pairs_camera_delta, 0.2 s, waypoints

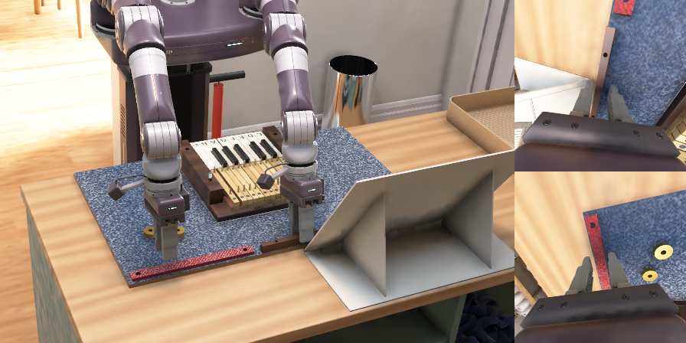R -174 147 1644, 0 92 40, -42 -37 83, 31. L 91 125 1760, 4 95 32, -43 -27 86, 29. Base. Camera 1919, 6 -85 -53

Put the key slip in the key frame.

R: position x=+0 y=+0 z=+0 | L: position x=+0 y=+0 z=+0 rotation rx=-0.1 ry=+0.0 rz=-0.1 | base forward=+0 left=+0 turn_left=+0.0
